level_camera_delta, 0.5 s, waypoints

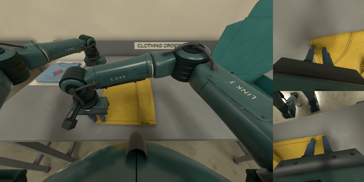R -158 366 198, 0 100 2, -100 0 -2, 25. L -243 365 542, 0 98 21, 100 0 0, 26. Base. Head 0 45. Camera 381, 0 71 71, 100 0 0

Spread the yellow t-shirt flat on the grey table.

R506502502501500499484 L506502500500500500484 B500500500
